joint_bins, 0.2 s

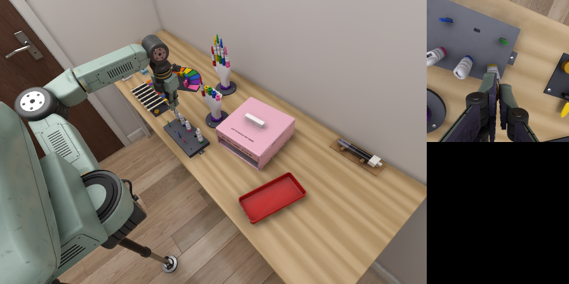R joints -97 111 86 103 73 91 -26, 573 351 896, -3 8 -100, -34 94 8, 2. Torso joints 584. Base. Camera 360 -337 1495, 28 55 -79, 78 -61 -15

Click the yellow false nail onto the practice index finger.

128 127 129 129 129 127 128 0 128 128 128 128
